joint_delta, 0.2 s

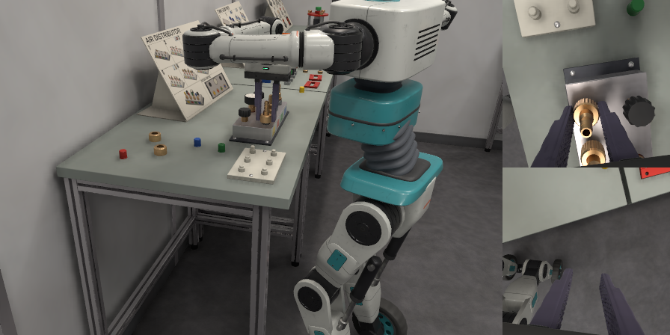R joints 120 92 -99 127 -78 107 39, 299 -399 1028, 0 0 -100, -5 -100 0, 40. L joints 87 31 -88 121 88 -92 -157, 343 84 928, 0 0 -100, 93 38 0, 35. Torso joints 367. Base. Camera -396 1185 1390, 53 -73 -43, -81 -59 2

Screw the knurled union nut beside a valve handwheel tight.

L500500500500500500505512 B500500500
